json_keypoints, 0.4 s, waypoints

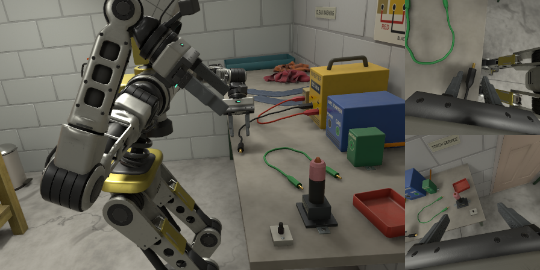R 273 -420 332, 71 0 -71, 0 -100 0, 110. L 297 78 60, 1 -56 -83, -100 -1 0, 43. Base. Camera 308 -963 480, -13 92 -37, 99 10 -10
{"right": {"points": [188.5, -419.4, 417.0, 273.5, -354.7, 332.0, 273.3, -484.7, 332.3]}, "left": {"points": [296.2, 144.6, 160.1, 265.7, 77.6, 60.3, 328.5, 78.2, 60.5]}, "base": [0.0, 0.0, 0.000]}

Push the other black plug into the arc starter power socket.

{"right": {"points": [188.5, -419.3, 417.0, 273.4, -354.6, 332.0, 273.3, -484.6, 332.3]}, "left": {"points": [298.1, 142.7, 153.1, 263.6, 77.6, 53.3, 326.4, 74.3, 53.5]}}
